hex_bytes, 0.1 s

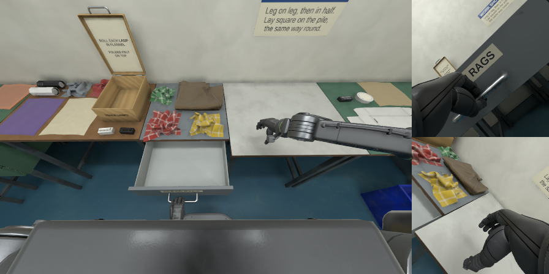R 245 487 339, -1 100 3, -21 -3 98, 64, tips 12 1 105, 17 77 105, 3 77 105, -11 78 102, -23 76 91. L -114 747 113, 0 77 63, -1 63 -77, 0, tips 14 -40 102, 18 -46 104, 4 -44 103, -10 -47 102, -23 -53 92. Base. Head 0 56. Camera 1408, 0 83 56, 100 0 0

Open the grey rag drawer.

8008008008008008003508008008008008008008008008008008008008008008007FF80A7E87EC7F67EEFFF800800800800800800800800800800800800800800800800800800800800
